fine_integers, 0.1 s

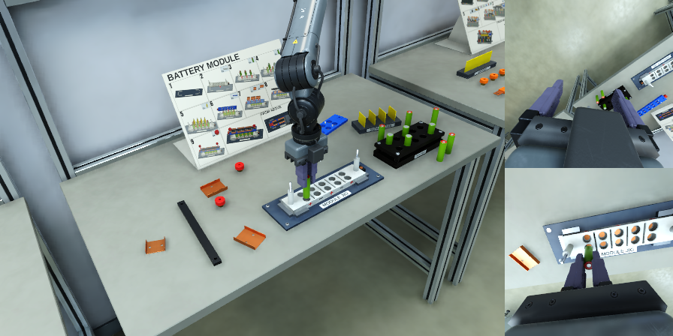R 399 -495 90, 0 0 -100, -78 62 0, 17. L 318 -39 348, 0 0 -100, 0 -100 0, 94. Base. Camera 1215 -317 747, -75 -30 -59, -31 95 -8
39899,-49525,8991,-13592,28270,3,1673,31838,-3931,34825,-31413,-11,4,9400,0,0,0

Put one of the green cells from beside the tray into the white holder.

39905,-49531,8809,-13592,28270,2,0,31845,-3931,34832,-31413,-11,4,9400,5,-4,0
